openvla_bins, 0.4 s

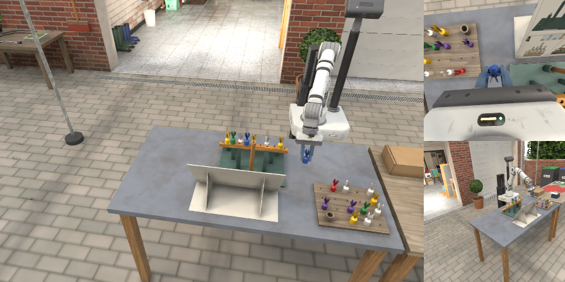R 436 81 1353, -4 95 30, -99 -9 13, 25. Base. Camera 1126, -1 -78 -62

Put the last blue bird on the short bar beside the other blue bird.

67 88 150 128 128 128 40 128 128 128
